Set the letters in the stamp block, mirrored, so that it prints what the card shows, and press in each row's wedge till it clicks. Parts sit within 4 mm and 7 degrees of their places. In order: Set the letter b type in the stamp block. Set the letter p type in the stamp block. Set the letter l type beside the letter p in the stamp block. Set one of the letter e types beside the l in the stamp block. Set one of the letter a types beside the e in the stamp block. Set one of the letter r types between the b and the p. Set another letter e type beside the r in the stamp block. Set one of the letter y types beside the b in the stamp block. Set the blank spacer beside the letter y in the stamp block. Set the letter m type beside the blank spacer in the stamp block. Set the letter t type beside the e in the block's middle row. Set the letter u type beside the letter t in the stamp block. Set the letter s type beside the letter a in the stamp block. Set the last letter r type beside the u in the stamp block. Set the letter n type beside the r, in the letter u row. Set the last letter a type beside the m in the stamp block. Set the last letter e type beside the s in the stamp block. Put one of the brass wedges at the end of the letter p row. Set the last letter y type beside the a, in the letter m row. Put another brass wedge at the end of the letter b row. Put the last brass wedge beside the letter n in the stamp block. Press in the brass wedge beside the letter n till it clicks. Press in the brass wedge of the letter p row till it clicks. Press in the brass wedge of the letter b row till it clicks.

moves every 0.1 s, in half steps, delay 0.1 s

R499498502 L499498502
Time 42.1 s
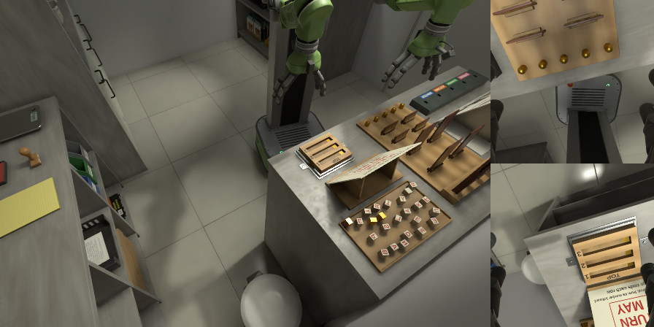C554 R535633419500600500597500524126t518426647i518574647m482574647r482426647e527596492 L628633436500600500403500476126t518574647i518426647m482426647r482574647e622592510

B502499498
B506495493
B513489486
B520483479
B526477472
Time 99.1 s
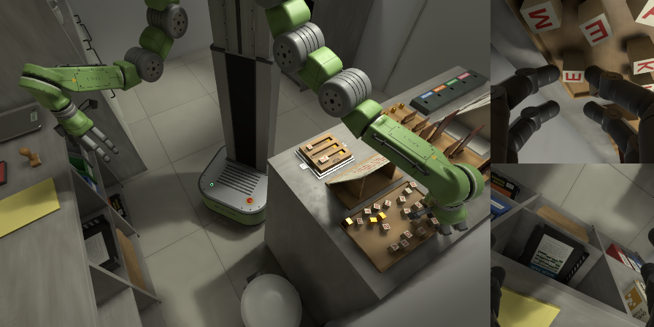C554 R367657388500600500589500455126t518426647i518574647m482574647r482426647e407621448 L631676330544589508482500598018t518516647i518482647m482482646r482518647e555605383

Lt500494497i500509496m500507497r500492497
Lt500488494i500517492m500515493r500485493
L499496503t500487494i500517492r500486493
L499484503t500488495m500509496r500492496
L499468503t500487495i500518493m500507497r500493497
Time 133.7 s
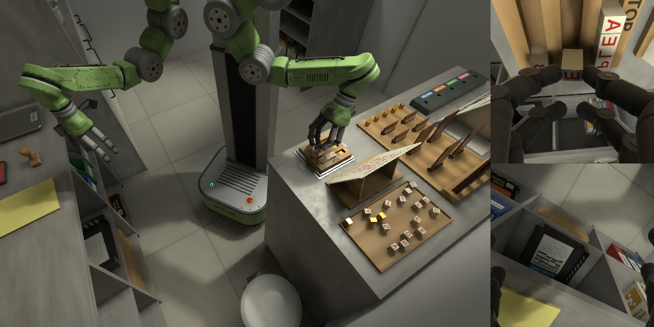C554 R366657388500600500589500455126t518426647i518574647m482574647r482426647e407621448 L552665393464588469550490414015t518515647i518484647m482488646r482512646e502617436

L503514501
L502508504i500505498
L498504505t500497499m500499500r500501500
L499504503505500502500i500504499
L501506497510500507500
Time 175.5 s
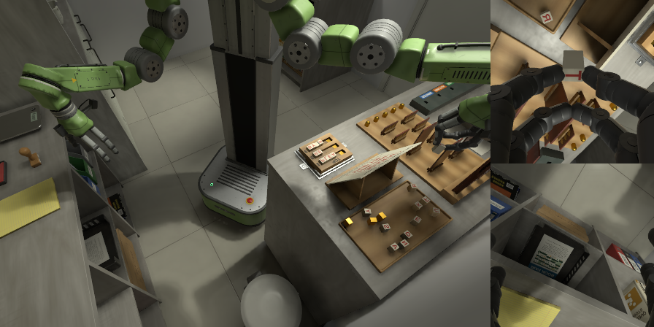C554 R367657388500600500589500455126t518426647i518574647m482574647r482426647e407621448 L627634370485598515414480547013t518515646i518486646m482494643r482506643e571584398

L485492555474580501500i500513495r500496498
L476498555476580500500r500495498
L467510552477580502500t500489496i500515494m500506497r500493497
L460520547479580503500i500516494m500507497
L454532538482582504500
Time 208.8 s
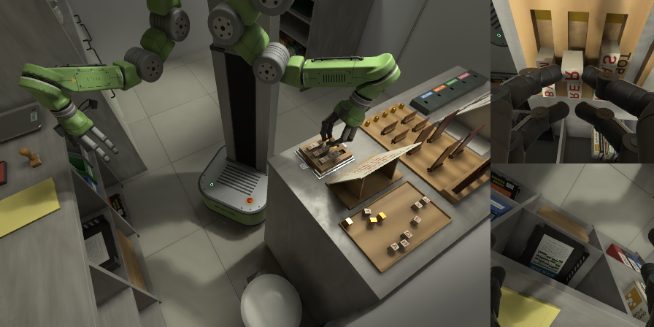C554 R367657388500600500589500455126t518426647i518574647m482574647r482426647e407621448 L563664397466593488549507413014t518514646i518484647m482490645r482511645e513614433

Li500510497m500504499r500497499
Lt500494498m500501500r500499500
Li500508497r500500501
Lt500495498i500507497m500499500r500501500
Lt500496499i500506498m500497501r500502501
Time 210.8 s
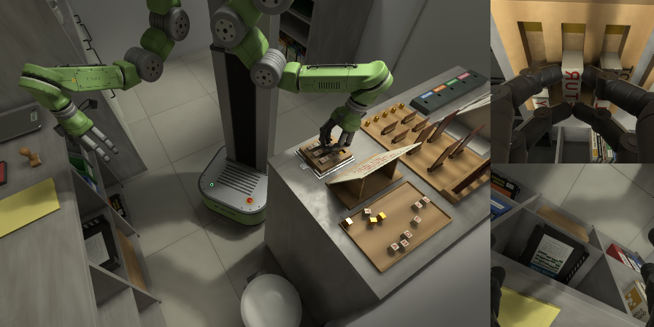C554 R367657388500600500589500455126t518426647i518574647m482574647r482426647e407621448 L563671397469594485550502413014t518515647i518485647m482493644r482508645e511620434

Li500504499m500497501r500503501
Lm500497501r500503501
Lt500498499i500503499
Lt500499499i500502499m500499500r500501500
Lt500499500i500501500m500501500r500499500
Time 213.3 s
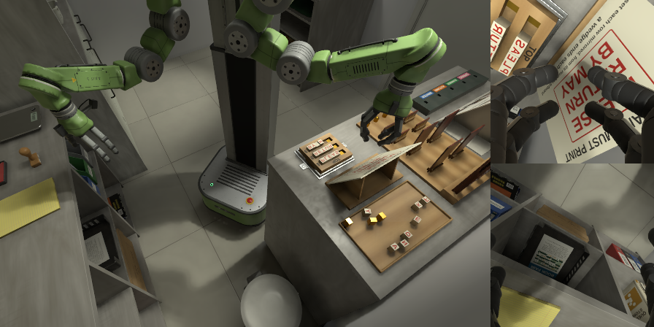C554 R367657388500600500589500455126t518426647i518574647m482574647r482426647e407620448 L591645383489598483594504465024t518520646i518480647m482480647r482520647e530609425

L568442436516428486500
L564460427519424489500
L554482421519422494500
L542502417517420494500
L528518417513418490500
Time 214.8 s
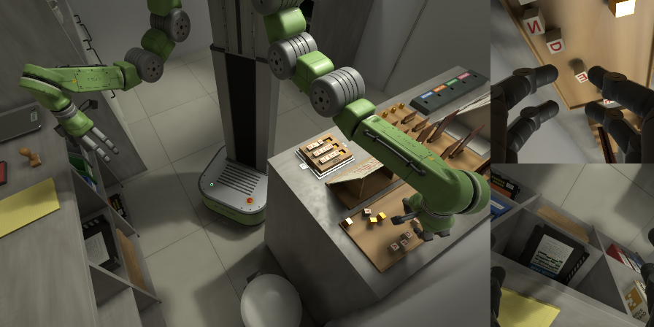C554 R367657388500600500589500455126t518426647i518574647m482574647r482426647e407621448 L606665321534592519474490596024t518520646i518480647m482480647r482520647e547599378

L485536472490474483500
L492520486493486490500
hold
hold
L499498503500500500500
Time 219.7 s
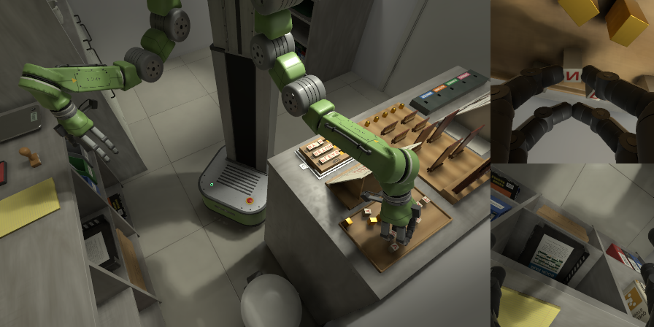C554 R367657388500600500589500455126t518426647i518574647m482574647r482426647e407621448 L598676318534589470566500575013t519514646i518485646m482493644r482507644e534621402

hold
hold
Lt500500501m500495501r500504501
L499492503t500502501i500498501m500491503r500508503
L499480503t500503501i500498501m500491503r500509503
L499472503501494502500i500497501m500493502r500507502
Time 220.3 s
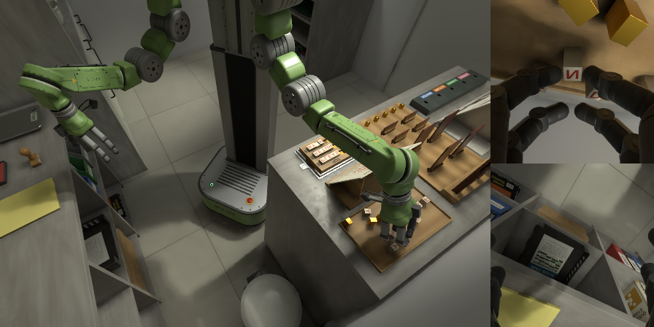C554 R367657388500600500589500455126t518426647i518574647m482574647r482426647e407621448 L597675318534589470566500575017t519517646i518483645m482488644r482512644e534621402

L501472502501482506500t500502500m500496501r500505501
L503480503501464513500
L505490506501446517500m500498500
L505496506501434517500m500499500
L506500508503426516500
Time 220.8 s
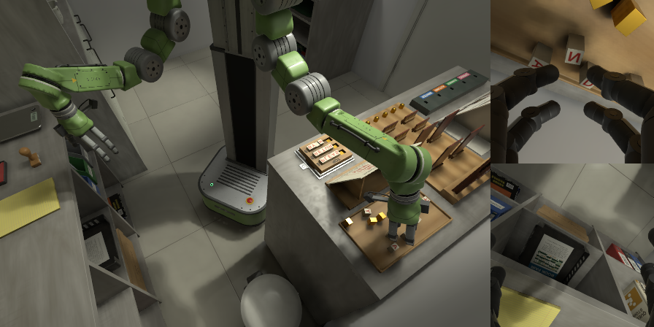C554 R367657388500600500589500455126t518426647i518574647m482574647r482426647e407621448 L598670319533592479545504589023t519520646i518481646m482481646r482519646e536616397

L502498510504422514500
L500498509506422508500
L498498510507422506500
L497496508505420502500
L494496507505424496500
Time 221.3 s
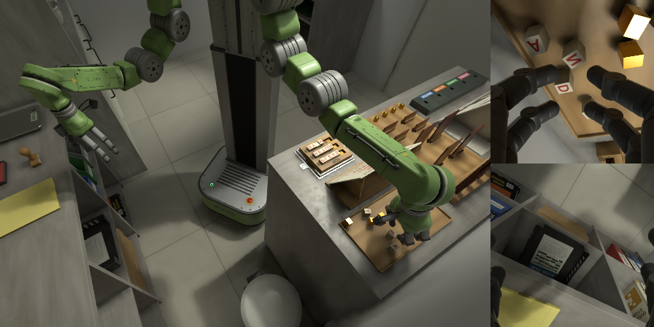C554 R367657388500600500589500455126t518426647i518574647m482574647r482426647e407621448 L599671321528596506475501597023t519520646i518481646m482480646r482520646e542605384

L494498507507432492500
L494500507506446493500
L495502504502466495500
L497502503501482497500
L499500503
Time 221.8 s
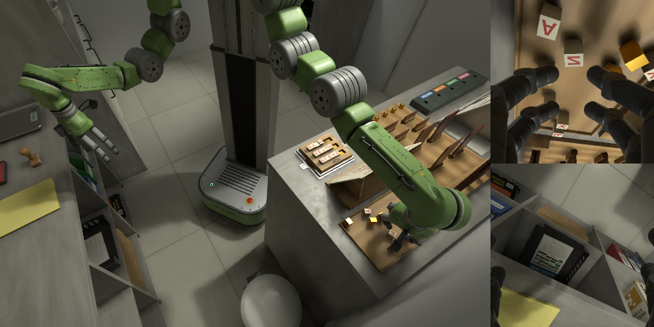C554 R367657388500600500589500455126t518426647i518574647m482574647r482426647e407621448 L597671323524594526427500569023t519520646i518481646m482480646r482520646e546596373

L499498503500498500500
hold
Le494536507
hold
hold
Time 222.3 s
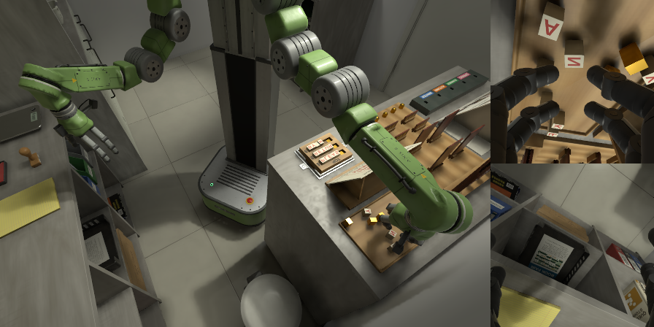C554 R367657388500600500589500455126t518426647i518574647m482574647r482426647e407621448 L597672323523593527425499566023t519520646i518481646m482480646r482520646e547596372

hold
L498506505
L499516507
L498518505
L499514503
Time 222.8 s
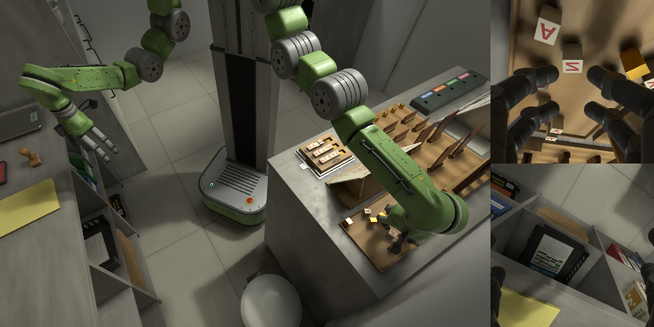C554 R367657388500600500589500455126t518426647i518574647m482574647r482426647e407621448 L597674323523593527425500566023t519520646i518481646m482480646r482520646e547597373

L499510503
L499504503t500498500i500502500m500502500r500498500
Lt500496500i500504500m500504500r500496500
Lt500496500
Lt500496500i500504500m500504500r500496500
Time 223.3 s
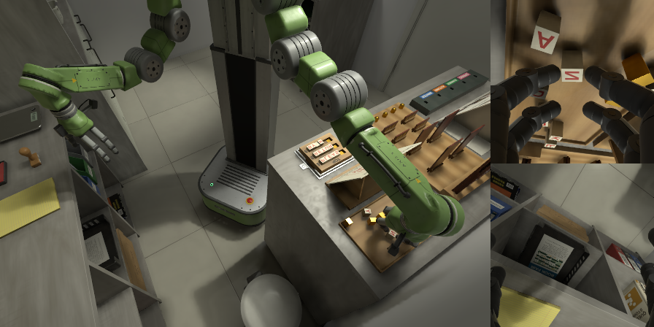C554 R367657388500600500589500455126t518426647i518574647m482574647r482426647e407621448 L597676323523593527425500566018t519517646i518483646m482483646r482517646e547598372

Lt500496499i500507498m500506498r500493498
Lt500490496i500516494m500515494r500485494
Lt500484493i500524489m500522490r500479490
Lm500517491
L499496503t500483493m500514494r500486494
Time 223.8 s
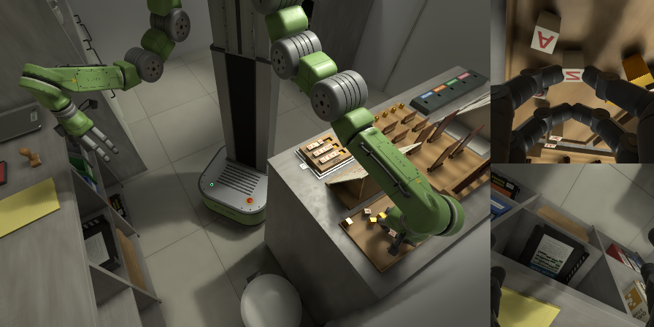C554 R367657388500600500589500455126t518426647i518574647m482574647r482426647e407621448 L597676323523593527425500566012t519514646i518486646m482495642r482506642e547598372

L499484503t500485493i500521490m500512494r500488494
L499468503t500486494i500520491m500511495r500489495
L499440507501502497500t500487495i500518492m500509496r500491496
L499416513503502497500t500488495i500517493m500507497r500493497
L500400529508506494500t500489496i500515494m500506498r500494498
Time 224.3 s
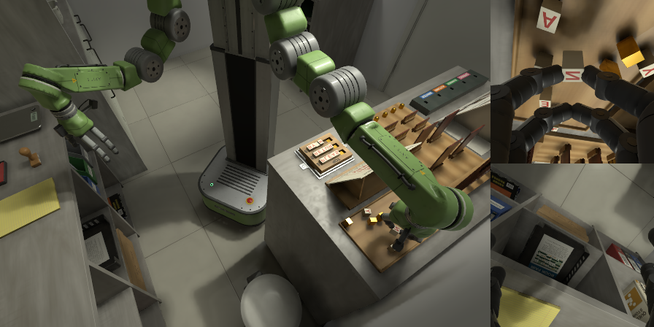C554 R367657388500600500589500455126t518426647i518574647m482574647r482426647e407621448 L597667324525593527426500567012t519514646i518486646m482494643r482506643e546596374

L502396548514512492500t500490496i500514495m500505498r500495498
L504402562521516488500t500491496i500512495m500504498r500496498
L505410574525518487500t500492497i500511496m500502499r500498499
L504420586529518487500t500493498i500510497m500501500r500499500
L501428594531520486500i500509497m500501500
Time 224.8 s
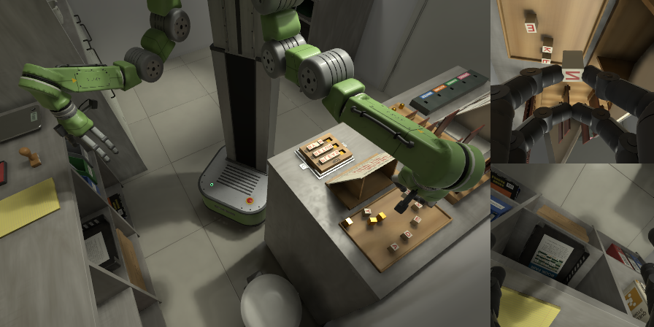C554 R367657388500600500589500455126t518426647i518574647m482574647r482426647e407621448 L599641339538585536435496576013t519515646i518485646m482494643r482507643e540591383

L500442601532520488500m500501500r500499500
L496458607531518490500t500495498i500508497m500499500r500501500
L491484607524514496500t500496498i500506498m500498501r500502501
L486512601514512502500t500497499i500505499m500497501r500503501
L475540595505506511500t500497499i500503499m500496501r500504501
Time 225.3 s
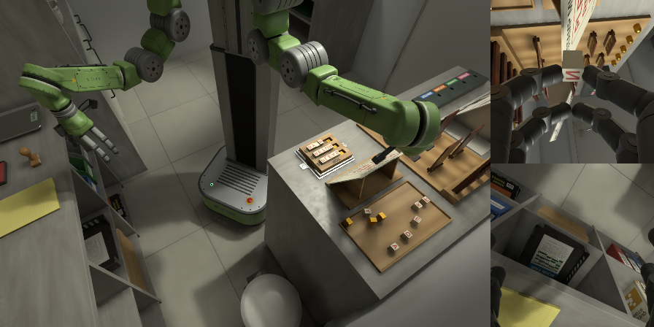C554 R367657388500600500589500455126t518426647i518574647m482574647r482426647e407621448 L598631366551572547448482584014t519515647i518485647m482492644r482508644e531596402

L465560593495502518500i500504499m500497501r500503501
L457570585488498521500m500499500r500501500
L450574580484496523500t500494498i500508497m500503499r500497499
L444576576483494521500i500509496m500504498r500496498
L443574572482494519500t500493498i500510497m500504499r500495499
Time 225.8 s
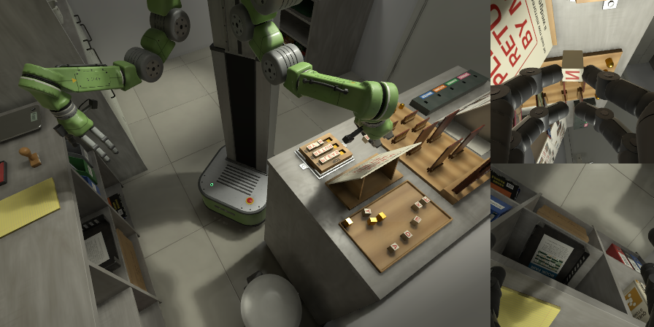C554 R367657388500600500589500455126t518426647i518574647m482574647r482426647e407621448 L587648388539584539452482586014t519515647i518485647m482490645r482510645e520609424

L446568564481496517500i500509497r500498499
L450560555484496514500t500494498i500508497m500501500r500499500
L464544541489496509500t500495498i500507497m500499500r500501500
L480528524492498506500t500496498i500506498m500498501r500503501
L492514510i500505498m500497501
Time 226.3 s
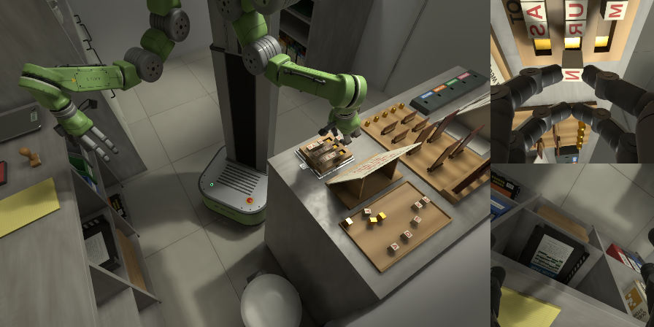C554 R366657388500600500589500455126t518426647i518574647m482574647r482426647e407621448 L574663402527592527451489587014t519515647i518485647m482492644r482508644e506612441

Lt500497499i500504499m500497501r500503501
Li500505499
Lt500495498i500508497m500502499r500498499
Lt500494498i500509497m500504499r500496499
Lm500503499r500497499
hold
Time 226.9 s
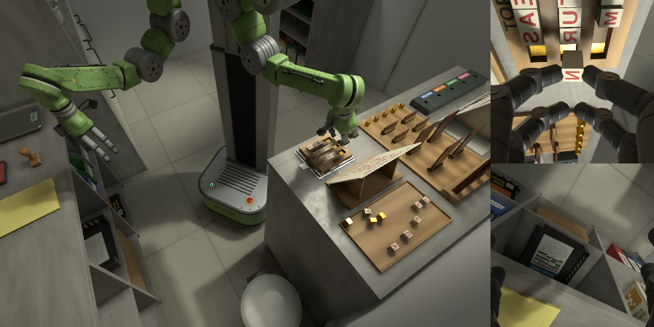C554 R367657388500600500589500455126t518426647i518574647m482574647r482426647e407621448 L573665403527593526451490587014t519515647i518485647m482491645r482509644e505613443

L503500501t500495498i500507497m500499500r500501500
Lt500496499i500506498m500498501r500502501
Lt500497499i500505499m500497501r500503501
Le507556492
Li500505499e507556492
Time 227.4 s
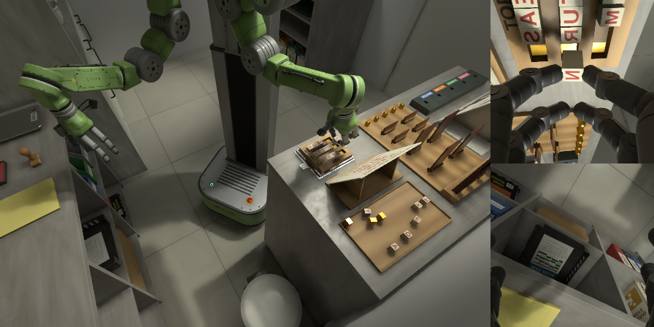C554 R367657388500600500589500455126t518426647i518574647m482574647r482426647e407621448 L573665402527593526451490587015t519515647i518484647m482490645r482510645e505613442

hold
L501500502
L501506502m500499501r500501501
L501516502498500501500t500497499i500504499
L501520502
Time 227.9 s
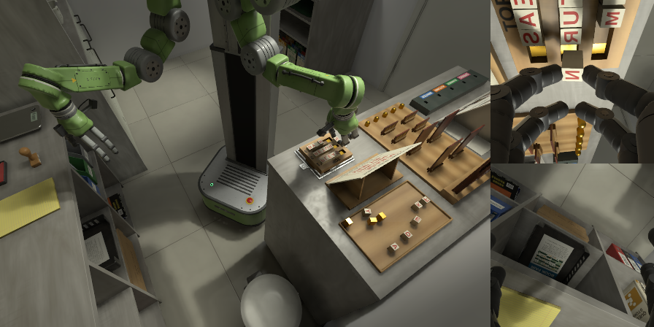C554 R366657388500600500589500455126t518426647i518574647m482574647r482426647e407621448 L573666403527593526451490587015t519515647i518484647m482489646r482511645e505613443

L501516502m500499500r500501500
L500512500t500498499
L501506497
L502504499496500500500i500503498
L500506504492500497500t500497499i500505498m500501500r500499500
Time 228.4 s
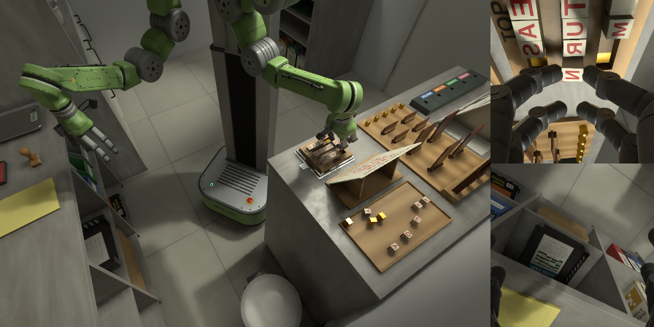C554 R366657388500600500589500455126t518426647i518574647m482574647r482426647e407621448 L573669402526593525451490587015t519515647i518484647m482488646r482512646e505614443

L496508506489500494500t500495498i500507497m500504499r500497499
L494508505488500492500t500492497i500510496m500507497r500493497
L493508503490500493500i500511496
L496506502t500493498i500510497r500496499
Lt500494498i500509497m500501500r500499500
